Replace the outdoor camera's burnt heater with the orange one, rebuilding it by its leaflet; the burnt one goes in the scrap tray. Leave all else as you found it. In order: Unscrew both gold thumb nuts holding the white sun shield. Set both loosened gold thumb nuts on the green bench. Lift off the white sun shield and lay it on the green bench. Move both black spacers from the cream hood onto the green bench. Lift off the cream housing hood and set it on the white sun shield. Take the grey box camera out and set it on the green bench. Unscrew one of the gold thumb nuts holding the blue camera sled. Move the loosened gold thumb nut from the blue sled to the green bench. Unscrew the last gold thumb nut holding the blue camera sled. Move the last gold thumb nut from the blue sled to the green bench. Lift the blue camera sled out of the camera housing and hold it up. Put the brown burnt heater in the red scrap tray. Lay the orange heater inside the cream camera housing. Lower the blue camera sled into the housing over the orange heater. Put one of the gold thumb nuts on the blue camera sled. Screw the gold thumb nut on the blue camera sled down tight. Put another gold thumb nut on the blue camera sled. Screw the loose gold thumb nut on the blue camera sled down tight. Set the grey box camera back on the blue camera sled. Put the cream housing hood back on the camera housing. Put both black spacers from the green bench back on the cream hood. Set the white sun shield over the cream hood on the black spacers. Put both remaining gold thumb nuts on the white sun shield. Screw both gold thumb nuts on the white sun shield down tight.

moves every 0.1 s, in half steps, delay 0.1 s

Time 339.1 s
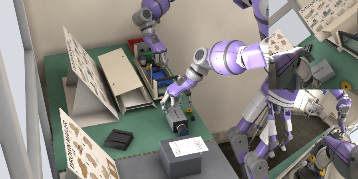C532 R512731665500600499568500426029t515525625i524569626m507569625r490540566e540670735 L523730578500600500597500522070t515496625i524411626m507410625r490459566e596653533

R500498500502460500500t500505500
R501500502502488500500t500505500i500493499m500495500
R500500502502494500500t500500499i500498499m500495500
R500502500500494500500m500495500
R500502500500498500500t501505499i500497499m500499499
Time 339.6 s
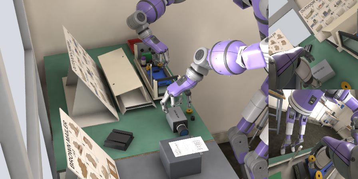C532 R512731665500600500581500442021t515527624i524563625m506563626r490540566e537671730 L524730578500600500597500522070t515496625i524411626m507410625r490459566e596653533

R500502500500536500500t501511498i499494499m500498498r500500498e512492529
R500500502502582500500t501513497i499493498m500498498r500500497
R500500502500608500500m500497498
R500500500500614500500t502512497i499492498m500495498r500500497e553486580
R500500500500606500500t503513497m500494498r500500497
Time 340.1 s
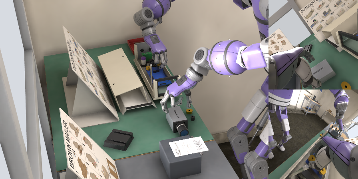C532 R512731666500600501527501404018t514530624i524562625m506563624r490540562e545668744 L524730578500600500597500522070t515496625i524411626m507410625r490459566e596653533

R500500500500594502500i498491497
R500500500500586502500i498491497r500501497
R500500500498582501500
R500500500498582500500r500501497
R502502500500584500500
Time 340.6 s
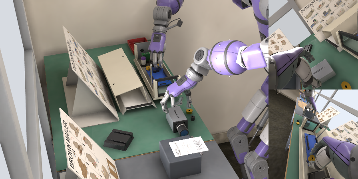C532 R512731665500600501452501412017t514530624i524562625m506563625r490541558e552666753 L524730578500600500597500522070t515496625i524411626m507410625r490459566e596653533

R500502500500588500500
R500500500500594500500t503513496r500501499
R500500500500604500500
R498500500502614500500e454540434
R498500500501616502500
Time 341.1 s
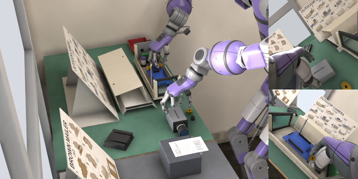C532 R512731665501600500401501490017t514530624i525562625m506563625r490542556e547674746 L524730578500600500597500522070t515496625i524411626m507410625r490459566e596653533

R500500500501616502500t503512497i498492498m500495498r500501499e449540402
R500500500502584500500t502506499i499497499m500498499r500501500
Rt500501500i500501500m500501500r500499500
R500500500502506499500t500499500m500501500r500499501
R500500500502496499500t501499500i500502500m500502500
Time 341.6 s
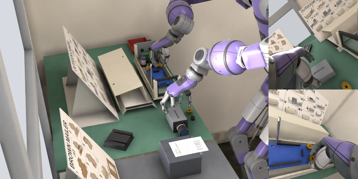C532 R512731665500600500406500535021t514528624i525564626m506564625r490542556e541680732 L524730578500600500597500522070t515496625i524411626m507410625r490459566e596653533

R500500500502464499500t501498500i500502500m500502500
R500502502500422500500t501497500i500504500m500504500
R501500502500394500500t500497500i500505500m500505500r500499504e545460589
R501500502500386500500t500498500m500503500r500499505
R502500500500390500500i499502500r500499505
